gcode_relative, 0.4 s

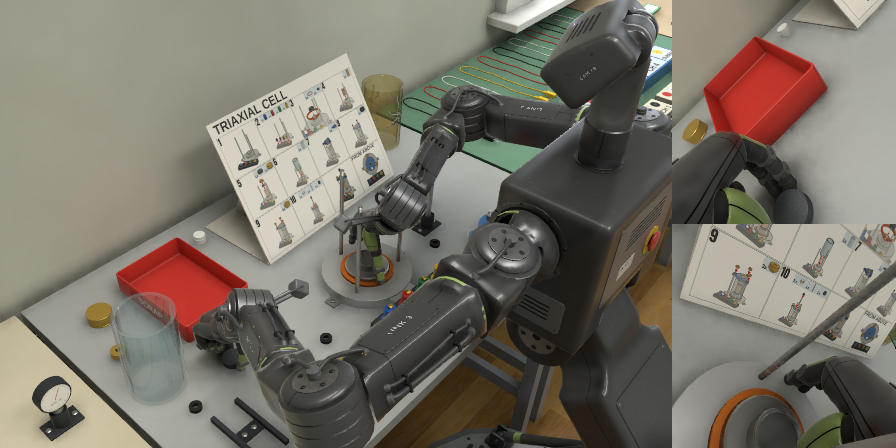R 381 73 49, 0 -1 -100, 89 -45 0, 96, tips 17 -19 120, 23 108 124, 3 110 123, -13 121 113, -28 115 94. L 408 398 16, -1 0 -100, -98 17 1, 35, tips 15 -21 124, 24 -71 125, 6 -72 125, -10 -40 66, -22 -39 60. Base. Camera -288 909 965, 53 -59 -62, -74 -67 1

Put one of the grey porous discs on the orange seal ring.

T1 G91 G1 X0.4 Y-2.7 Z79.0
T1 M100 (thumb) 0.0 2.5 0.6
T1 M100 (index) -1.2 -1.5 0.8
T1 M100 (middle) 1.0 -1.2 0.9
T1 M100 (ring) -0.1 -9.3 6.8
T1 M100 (little) 0.3 -7.3 6.1
T2 G91 G1 X0.0 Y0.0 Z0.0 A0.0 B0.0 C0.0 S32.3
T2 M100 (thumb) -0.1 -0.1 0.3
T2 M100 (index) 0.2 1.1 0.3
T2 M100 (middle) 1.0 0.6 0.2
